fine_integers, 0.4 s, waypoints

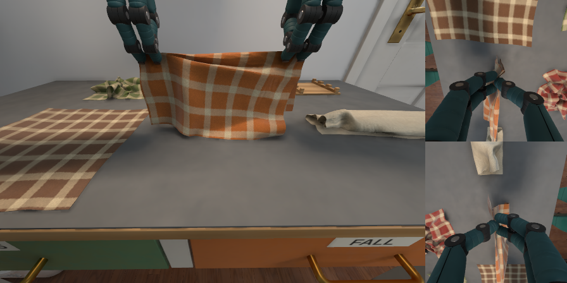R 450 -120 312, 0 0 -100, -100 0 0, 0, tips 0 -5 141, 12 6 144, -12 6 144. L 448 95 312, 1 0 -100, 100 0 1, 0, tips 0 6 145, 12 -6 147, -12 -5 147. Base. Head 0 35. Camera 187 0 330, 82 0 -57, 0 -100 0
44998,-12044,31158,-22191,22233,10,0,0,-453,14128,1151,575,14416,-1151,623,14445,44790,9519,31167,22135,22223,46,0,0,555,14541,1151,-607,14702,-1152,-533,14725,0,0,0,11,6097

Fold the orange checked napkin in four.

47963,-12161,28585,-22179,22236,-35,0,0,1074,13246,1152,-773,13729,-1152,-741,13818,47791,9649,28522,22123,22233,81,0,0,-1945,13005,1151,1482,13578,-1152,1618,13566,0,-23,0,9,6094
